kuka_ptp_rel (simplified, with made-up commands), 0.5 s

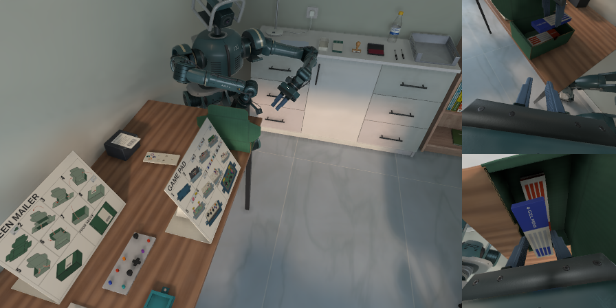R joints 111 18 -114 84 116 -100 8, 448 -129 107, -26 -30 -92, 77 -64 -1, 46. L joints 71 58 -69 108 116 -61 -46, 445 118 112, 3 -76 -65, -100 -5 0, 27. Torso joints 263. Base. Camera 1557 -695 1048, -66 33 -68, 46 89 -1

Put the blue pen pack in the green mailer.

R: PTP_REL {A1 0.22, A2 -0.75, A3 -0.88, A4 -0.87, A5 0.65, A6 0.71, A7 -0.24}
R: GRIP(44.3)
L: PTP_REL {A1 -0.08, A2 -0.01, A3 -0.03, A4 -0.04, A5 -0.01, A6 0.05, A7 -0.09}
